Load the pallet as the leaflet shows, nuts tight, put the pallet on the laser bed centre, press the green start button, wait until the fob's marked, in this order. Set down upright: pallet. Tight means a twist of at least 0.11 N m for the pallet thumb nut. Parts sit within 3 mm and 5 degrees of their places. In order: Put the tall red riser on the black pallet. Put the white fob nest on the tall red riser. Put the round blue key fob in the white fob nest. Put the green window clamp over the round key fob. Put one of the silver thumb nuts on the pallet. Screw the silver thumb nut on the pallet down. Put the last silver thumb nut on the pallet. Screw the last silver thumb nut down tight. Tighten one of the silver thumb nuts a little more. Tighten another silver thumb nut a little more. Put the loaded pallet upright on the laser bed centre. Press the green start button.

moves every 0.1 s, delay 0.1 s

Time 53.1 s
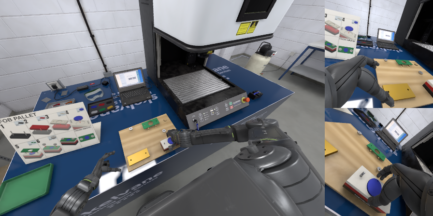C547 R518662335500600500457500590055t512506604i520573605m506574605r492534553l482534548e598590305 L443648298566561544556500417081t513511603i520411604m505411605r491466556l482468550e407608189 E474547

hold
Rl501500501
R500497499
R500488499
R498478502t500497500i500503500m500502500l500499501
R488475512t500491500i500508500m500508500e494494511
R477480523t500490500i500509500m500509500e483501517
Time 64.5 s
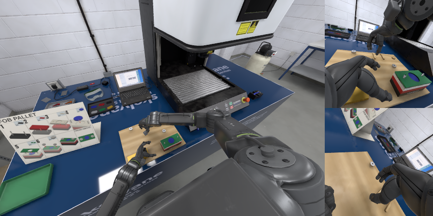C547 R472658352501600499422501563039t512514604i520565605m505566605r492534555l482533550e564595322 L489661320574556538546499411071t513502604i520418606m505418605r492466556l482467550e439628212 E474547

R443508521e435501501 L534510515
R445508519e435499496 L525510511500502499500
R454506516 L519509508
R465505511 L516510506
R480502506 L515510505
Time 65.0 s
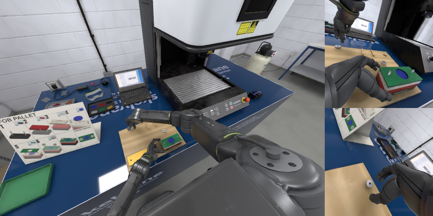C547 R449662361501600499422501563040t512513604i520566605m505566605r492534555l482533550e536595322 L503666327576554536543500410071t513503604i520418606m505418605r492466556l482467550e450629221 E474547

L514509505
L510506504
R501500499501500501500
hold
L500499499
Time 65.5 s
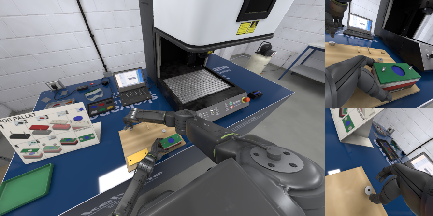C547 R445663363500600500422500563040t512513604i520566605m505566605r492534555l482533550e529595321 L507669329576555536543499410071t513503604i520418606m505418605r492466556l482467550e455628225 E474547

R500499499
R501501499
R501508499
R500517499
R500520498
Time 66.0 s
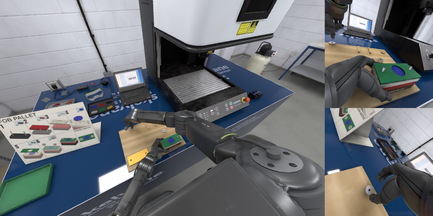C547 R445664363499600500422500563040t512513604i520566605m505566605r492534555l482533550e529595320 L507669329576555536543499410071t513503604i520418606m505418605r492466556l482467550e456628225 E474547

R500519498
R501516499
R501514499
R501509499
hold
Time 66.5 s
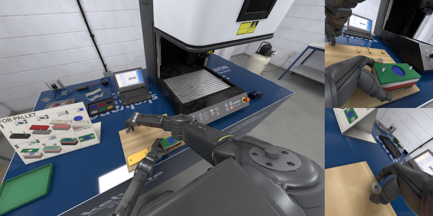C547 R445673363500600500422500563040t512513604i520566605m505566605r492534555l482533550e524598317 L507669329576555536543499410071t513503604i520418606m505418605r492466556l482467550e456628225 E474547

hold
Rt500503500i500497500m500498500
Rt500508500i500492500m500492500
Rt500502500i500499500m500499500
Rt501507499i500497499m500497499r500500499l500500499
Rt500502500i500496500m500497500r499500500l500499500
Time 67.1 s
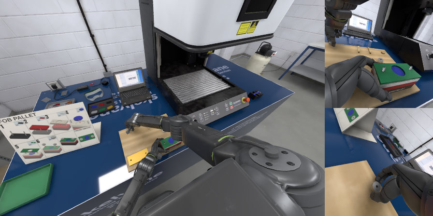C547 R445673363500600500422500563030t512518604i520561605m505561605r492534555l482533550e524598316 L507669329576555536543499410071t513503604i520418606m505418605r492466556l482467550e456628225 E474547

Rt500503500i500495500l500499500
Rt500502501m500496501l500500501
Rt500503500i500497500m500496500
Ri500498500m500499500l500501500
Rt501508498i500495499m500496499r501500498l500500498
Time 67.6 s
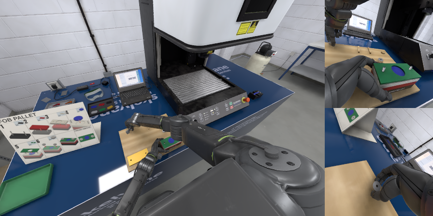C547 R445673363500600500422500563023t513521605i520557605m505557605r491534555l482533551e524598316 L507669329576555536543499410071t513503604i520418606m505418605r492466556l482467550e456628225 E474547

Rt501514496i499493498m500494498l501500498
Rt501514496i499493498r500500497l501500498
R500499498t501514496i499492498m499493497l501501498
Rr500500498l501500498
Rr500500498l500500498
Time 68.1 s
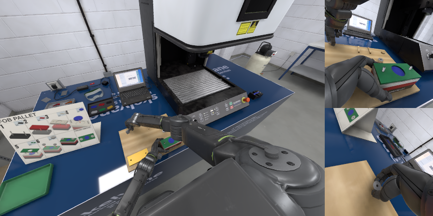C547 R445673363500600500422500563019t512524604i520555605m505556605r492534553l482533548e524598316 L507669329576555536543499410071t513503604i520418606m505418605r492466556l482467550e456628225 E474547

Rm500494498r500500498l500500498
hold
Rr500500498l500500498
R500498499 Lt500497500i500502500m500503500
R500492499 L500500499t500492500i500507500m500508500
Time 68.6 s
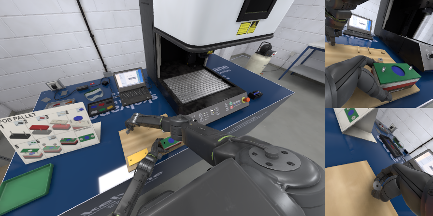C547 R445673363500600500422500563019t512524604i520555605m505555605r492534550l482533545e524598316 L507669329576555536543499410071t513502604i520418606m505418605r492466556l482467550e456628225 E474547

R502485498r500501498l500501499 Lt500488500i500511500m500512500
R510476494500499499500 L500500499t500494500i500510500m500507500
R521471488500498499500 L500500499t500496500i500503500m500500499
R534473480500496500500e555495517 Lt500491500i500502500m500504499
R545478475500495500500 Lt501473496i499510500m500513498r500500498l500500498
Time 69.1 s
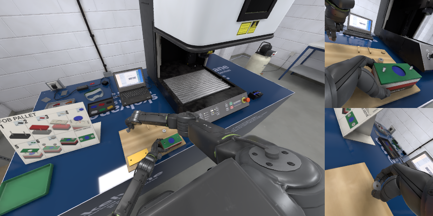C547 R449665360500600501421500562018t512524604i520555605m505555605r492534548l482534544e532597320 L507670329576555536543499410056t513495605i520427606m505426605r492466556l482467550e456628225 E474547

R551482471499494500500 Lt503458488i498520497m499521495
R552483471499493500500 Lt504456486i498523497m499523495r500500497l501500498
R552484470499493500500 L500500499t504455484i498526495m499526493l501500498
R551484470499493499500 Lt504456484i499525496r500500498
R552485470499494499500 Lt503461488i499521497m500522495r500500498l500500498
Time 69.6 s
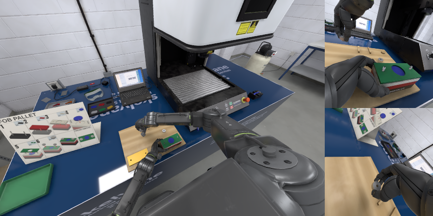C547 R471657349499600501416499554018t512524604i520555605m505555605r492534548l482534544e560595323 L507670329576555536543500410051t513491605i520427605m505427605r492466553l483467547e455628225 E474547

R552486471499493499500 Lt502468492i499517498m500518497r500500498l500500498
R553489470499493500500 Lt501477496i499512499m500514498r500500498
R552493470499493500500 Lt501484498i499509500m500510499r500500498l500499498
R550497471499493499500t503513496i498492497r500501499l500501499 Lt500488499i499506500m500508499r500500498
R545501474499494499500e538477486 Lt500491500i499505500m500507500r500499498l500499498
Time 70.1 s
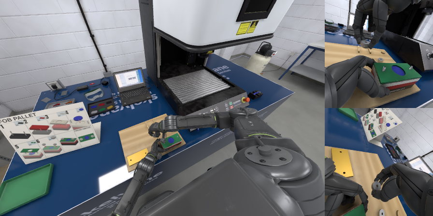C547 R494652336499600501411499545018t512524604i520555605m505555605r492535548l482534544e584588318 L507670329576555536543499410053t513492604i520427605m506427605r492467550l482466545e455628225 E474547

R535505480499495499500 Lt500489499i499507500m499508499
R525508485 Lt501478497i499512499m499513498l500499500
R514506491 Lt503464491i499519498m499520496r500499500
R506503495499500500500 Lt504454484i498525496m499525493
Lr500499499
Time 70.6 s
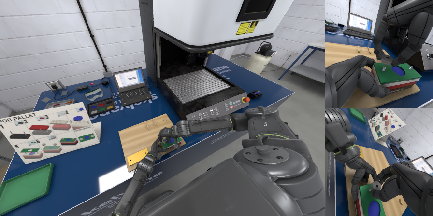C547 R507654329500600501409500541019t513523604i519555605m505555605r492535547l481535543e596581312 L507670329576555536543500410052t513492604i520427605m505427605r492465548l482465544e455628225 E474547

Ll500500499
Lt503461488i499521497m500522495
Lt502469492i499517498m501518496r499499499
Rt501513496i499492498r499501500 Lt501478496i499512499m501514498
Lt500484498i499509500m501510499
R499499498 Lt500488499i500507500m500508499
Lt500491499i500505500m500507499
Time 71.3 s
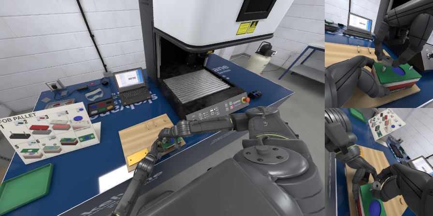C547 R507654329500600500409500541019t513524604i520555605m505555605r491536547l481535543e597581312 L507670329576555536543499410052t513492604i520427605m505427605r491464547l481465543e455628225 E474547

Lt500489499i500506500m500508499
Lt500481498i499510500m500512499r500500501l501500501
Lt501468494i498517499m500518497
Lt503455485i498525496m499525493
R499501499t500513497
R500503500 Lr500500499l500500499
R500505500 Lt503460488i498522497m500523494
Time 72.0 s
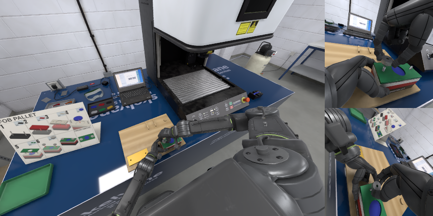C547 R507655329500600500409500541019t512523604i520555605m505555605r491536547l481535543e596581312 L507670329576555536543499410051t513491604i520427605m505427605r491464548l482465544e455628225 E474547

R501506499 Lt502466492i499518498m500519496
R500508499 Lt501475495i499513499m500515497
R500508499 Lt500482498i499510500m500511499
R500507499 Lt500487499i499508500m501509499
Lt499490499i499506500m501507499
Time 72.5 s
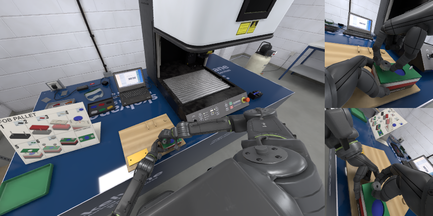C547 R507658329500600500409500541019t512523604i520554605m505555605r491536547l481535543e596583312 L507670329576555536543499410053t513492605i520427605m505427606r491464547l482465543e455628225 E474547

Lt500488499i499507500m500509499
Rt502514496m500496499 Lt500479497i499512499m500513498r500500501l500500501
Lt502465492i499519498m499520496
Lt504454484i498525496m499526492
R500500499500511500500t501507498i499496499m500498499 Li498525496
R500499500500530500500t499500500i500499500m500500499 Lt503456485m500525493r500500499l500500499
R500498500500548500500t500501500m500499500 Lt503461488i499521497m501522494
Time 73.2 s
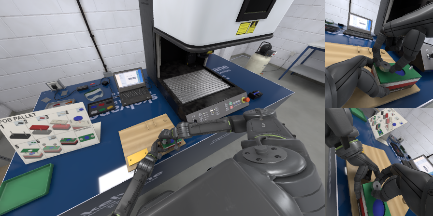C547 R507658329500600500410500544019t512523604i520554605m505554605r491536547l481535543e596584312 L507670329576555536543499410051t513491604i520427605m504427605r491464548l481465544e455628225 E474547

R500498500501557500500t500501500i500499500m500499500e485537485 Lt501468492i499517498m501518496r500499499
R499497500501536500500t501500500i500501500m500501500 Lt500477496i499512499m500514497
R498496501500494498500t500499500i500502500m500502500 Lt500484498i499509500m500511498
R498495502498456497500t501496500i499505500m500505500 Lt499488499i499507500m500509499
R498496502498437497500i500504499 Lt499491499i499506500m500507499
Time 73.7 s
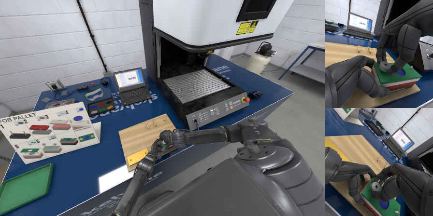C547 R507658330501600499443501582023t511520605i520556605m505555604r491536547l481535543e593593308 L507670329576555536543499410052t513492604i520427605m505427605r491463547l481465543e455628225 E474547

R497496501498432497500t500498499i500502500 Lt499489499i499507500m500508499l501500500
R496496498499433497500r500499502l500499502 Lt500480498i499511500m500512498r500501501l501500501
R497497497499433497500t500501500i500501501r500499503l500499503 Lt502465492i499519498m500520495
R498498495500433497500i500501500m500501500r500498506l501498505 Lt504454484i498525496m500526493
R499499495500431497500m500501501l501499503 Lt504454484i498526496
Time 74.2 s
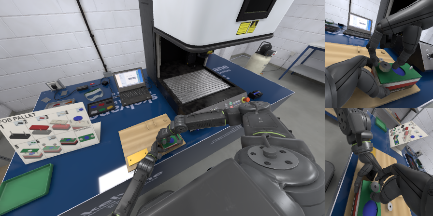C547 R506657329509600502400509496030t512517604i520560605m505559605r491535549l481534544e590579318 L507670329576555536543499410052t513492604i520427605m505427605r491464548l482465543e455628225 E474547

R500499496501430497500r500500503l500500502 Lt503455484i498525496r500500499l500500499
R501500497501430497500t501503500i500499500r500500503l500500503e460503518 Lt503459487i499522497m500522494
R501501497502430497500t501515497i499493499m500494498r500500501l501500501 Lt501467492i499518498m500519496r500499499
R500502497502452498500t500504500i500496500m500495500r500499502l501499502 Lt500476495i499513499m500514497
R499501497501497498500t500503500i500498500m500498500 Lt500483498i499509500m500511498
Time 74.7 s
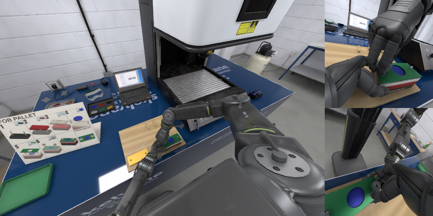C547 R507658329506599513455515412024t513522604i520559605m505559605r491534554l482533549e575579327 L507670329576555536543499410052t513492605i520427605m506427605r492464547l482465543e455628225 E474547

R498499498501540499500t501518494i499492498m500493497r500500499l500500499e518497494 Lt499487499i499507500m500508499
R497498498500564500500t504534484i498484495m500485493r500500497 Lt499490499i500505500m500507499
R497498499500570501500t505536481i498482493m500484492l501500498 Lt499488499i500506500
R496498500500572501500t506534483i498482494m499485494r500500498l501500498 Lt500480498i499510500m500511498r500501501l500500501
R497497501500572501500t506530487i497485495m499488496r500500498 Lt502467493i499517498m500518496
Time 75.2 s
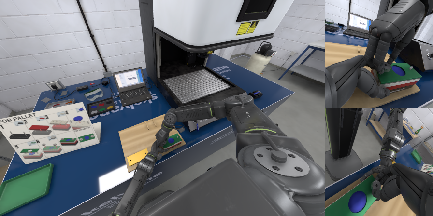C547 R506659329514599510421517441017t511525604i520556605m506554604r491534553l482533548e581578324 L507670329576555536543499410053t513493604i520427605m505427605r492464547l482465543e455628224 E474547

R497497502500572501500t506524490i497488496m499492497r500500498l500500498 L500499498501500500500t504454484i498525496m499525493
R498498502501571502500t506518494i498492498m500498500r500500498l500500498 Lt504454484m499526493
R499498501501572501500t505513496i499494498m500501500r500500498 Lt504456485m500525493r500499499
R500499500502572501500t504510497i499496499m501502501r500501498l500501498 Lt503460488i499522497m500522494l501500499
R500499499502573501500t503508498i499497499m501503501r500501498e491531488 Lt502467492i499518498m501519496
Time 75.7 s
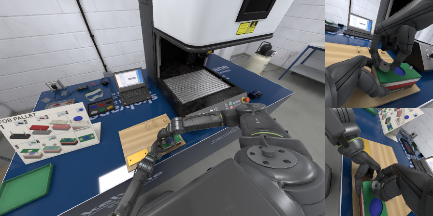C547 R506659330516598492412518543018t512524604i520555605m505552604r492533550l482533545e589583317 L507670329576555536543500410051t513491604i520427605m505427605r492464548l481465544e455628225 E474547

R499499499502551501500t502505499i499499500m500501500r500500499 Lt501476496i499513499m500515497l500500499
R498497500502504501500t500501500i500499500m499499500r500499501l500499501 Lt500483498i499510500m501511498
R497496500501460500500t500501500i500501500m499499499 Lt500488499i499507500m500509499
R496496500501436500500t501500500i501502500m500500499 Lt500491499i500506500m501507499
R497497500500429500500t500500499i501503500m500502500 Lt500488499i500507500m500509499
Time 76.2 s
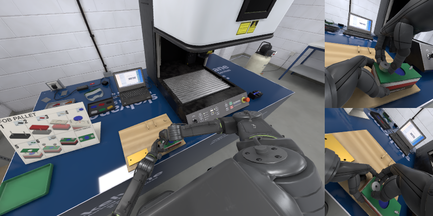C547 R507658330510599487438516577022t512520605i520556605m504554604r492533549l482533545e589588314 L507670329576555536543500410053t513492605i520427605m505427605r492464547l481465542e456628225 E474547

R497497498500428501500t499499499i500503500m500503500 Lt501478497i499512499m500513497r500501501l501500501
R498497497500428501500t499497499i500504500m500505501r500500501l501500501 Lt502464491i499520498m500521495
R498498495500428501500i499502500r500500503l500500503 Lt504454484i498526496m500526493
R500499495500428501500t500498500m501503501e473491519
R501499495499428501500t501500500l500500503 Lt503456485i498523496m499524493r500499499
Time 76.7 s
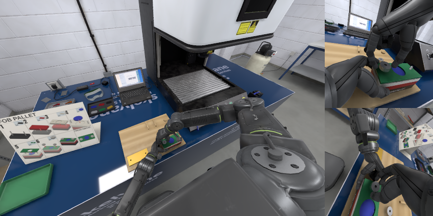C547 R506658329517599504404517480029t512517604i520560605m504558604r492533551l482533546e586578322 L507670329576555536543500410052t513492604i520428605m506428605r492465548l482465543e456628225 E474547

R502500497499428501500i500501500r500501503l501500503 Lt503461489i499520498m499521495l500500499
R502501498499427500500t501511499i500496500m500496499r500501502l501500501 Lt501469493i499516498m500517496
R500501498499449500500t500501500i500499500m500499500r500501502l500500501 Lt501479497i499511500m501513498
R499500498499496499500t500503500i500496500m500496500r500500501e494500502 Lt500485499i499508500m501510499
R498499498500539499500t500504500m500498500 Lt500488499i499506500m500508499
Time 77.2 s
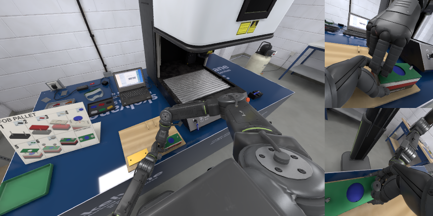C547 R507658329504599516469516406023t513522604i520559605m505557605r492534555l482533550e573578328 L507670329576555536543500410052t513492605i520427605m505427605r492464547l482465542e456628224 E474547

R498498498500563500500t502522493i499490497m500490496r500500499l500500499 Lt500490499i500505500m500507499
R497498499500571501500t504536483i498482494m499484492r500500497l501500498 Lt500484499i500508500m500509499l500500501
R497497501500572501500t506539479i497480493m499483492 Lt501472495i499514499m500515497r500501501
R497497501500572501500t508537480l501501498 Lt503458488i498522497m500523494
R498497502500572501500t508533484i497482494m500487495r500500498l501500498 Lt504454483i498526495m499526492
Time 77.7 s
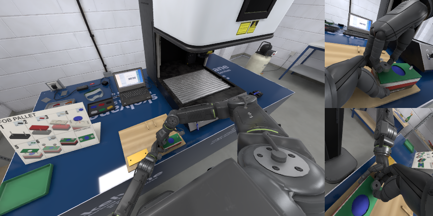C547 R506659329516598507410517460016t510525603i520555605m505552603r492534553l482533548e583578323 L507670328575555536543500410053t512493605i520427605m505427605r492464547l482465543e455628224 E474547

R499497502501572502500t507528488i498486495m500491497r500500498 Lt504454483r499500499
R499498501502572502500t505521492i499490497m500496499r500500498l500500498e509522483 Lt504457485i499524496m499524493
R500499500502572501500t504514496i499494499m500499500r500500498l500500498 Lt503463489i499520497m500521494r500499499l500500499
R499500499502572501500t503511497i499495499m500501500r500500498 Lt502471494i499516499m501517497r500499499
R499500498502562501500t503508498i499497499m500502500r500500498l500501498 Lt501481498i500511500m501513498
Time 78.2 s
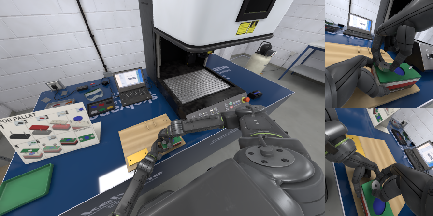C547 R507659330513599489423517562017t512524604i520555605m505552604r492534550l482533545e589585316 L507670329576555536543500410051t512491604i520427605m504427605r491464547l481465543e455628225 E474547

R499500498502539501500t503506499i499498500m500502501r500501498 Lt501486499i500509500m501510499
Rt504505499i500499500m500502501r500501500l500501500 Lt500490499i500507500m501508499
Rt504508498i500498499m500500501r499502500 Lt500490499i500506500
Rt504510498i500497499m500497499 Lt500484498i499509500m500511498r500500501l501500501
Rl500501499 Lt502470494i499516498m500517496r500501502
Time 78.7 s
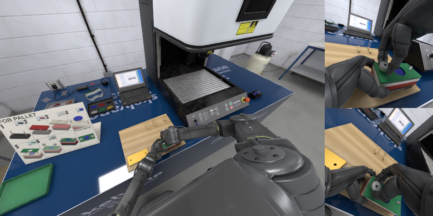C547 R507659329505599485468515594021t512522604i520555605m505555605r492535549l482534544e586593313 L507670329576555536543500410053t512493604i520427605m506427606r491464547l481465542e455628225 E474547

R498499499500489499500t502506499i500499500m500499499 Lt504456486i498525496m499525493
R497497499500465499500t500501500i500500501m500501500r500499500l500499500 Lt504454484i498526496m499526492r500501500
R496496499500444499500t500499500i500501500m500502500l500499501e512471511 Lt504455484i498525496r500499499
R496495500500432500500t500498500i500502500m500503501 Lt504459487i499522497m500522494
R497496500500429501500t499498500i500503500 Lt503466491i499518498m501519495r500499499l500500499
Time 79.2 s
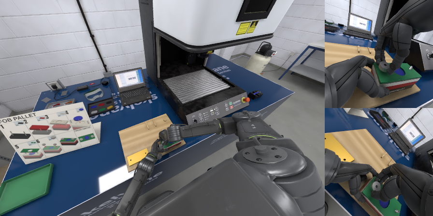C547 R506658329511599488439516577022t512521605i520556606m505555605r491535549l482534544e588588315 L507670329576555536543500410051t512492604i519428605m504428605r492465548l482465543e456628225 E474547

R497497498499428501500t499498500i500503500m500503500 Lt502475495i499514499m501515497
R498498497500428501500t499498500m500503500 Lt501482498i499510500m500511498
R498498495500428501500 Lt500487499i500507500m500509499
R499498495499428501500t500499500i500501500m500502500r500500502l501500501 Lt500490499i500506500m500507499
R500499495499427501500t501500500r500500503l501499502 Lt500489499
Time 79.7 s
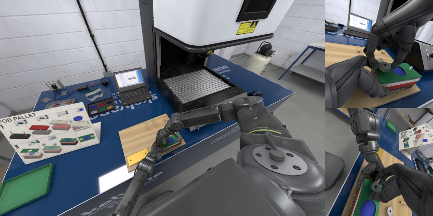C547 R506658329517598504403517480029t512518605i520559605m505559605r491535549l481534544e585577323 L507670329576555536543500410053t512493604i519427605m505428605r492464547l482465542e456628225 E474547

R502500497499427501500t501505500i500499500m500499500r500499506l501499505 Lt501482498i499509500m500510498r500500501l500500501
R502501498499427500500t502512498i500495499m500495499r500500504l500499504e462503514 Lt502469494i499516498m500517496r500501501
R501501498499450500500t500505500i500496500m500496500r500500504l500500503 Lt504456486i498524496m500524493
R498499498499496500500t501511497i499495499m500495498r500500501 Lt504454484i498525496m500525492
R497499498500539500500t502525490i498488497m500489496r500500498l500501499 Lt504456485i499523496m500524493r500499499
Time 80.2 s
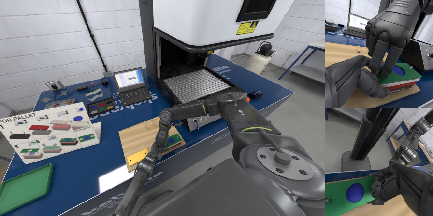C547 R507659328504599516469516406021t514523604i520557605m505557605r491534554l482533549e572577328 L507670329576555536543500410052t513492604i519428605m505428605r492464548l482465543e456628224 E474547

R497498498500563500500t504538479i498481493m500483492l501500498e529496490 Lt503460488i499521497m499521494
R496497499500571500500t504535482i498483494m500487494l501500498 Lt502467492i499517498m499518496l500500499
R496497500500572501500t503532484m499488495r500500498l501500498 Lt501476496i499512499m500514497
R496497501500572501500t503527488i497487495m499490496r500500498l501500498 Lt501483498i499509500m500510498
R497497502500571502500t502521492i498491497m499494498r500500498 Lt501487499i500507500m501508499
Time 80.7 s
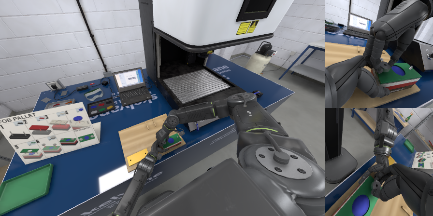C547 R506659329516598507410517460017t513525604i521555605m506554604r491534552l482533547e582576324 L507670328576555536543500410052t512492604i520427605m505428605r492464547l481465543e455628224 E474547

R498497503501571502500t501515496i498494499m500497500r500500498l500500498 Lt501491499i500506500m500507499
R499498502501572501500t501511497i498496499m500499500r500500498 Lt501489499i500507500m500509499
R500498501502573501500t501508498i499498500m500500501r500500498l500500498 Lt501481498i499511500m500513498r500501501l501500501
R500499500502573501500t501507498m500501500r500501498l500501499e491532487 Lt502468493i499518498m500519496
R500499500503550501500t500504499i500499500r500501500 Lt504454485i498526496m500526493
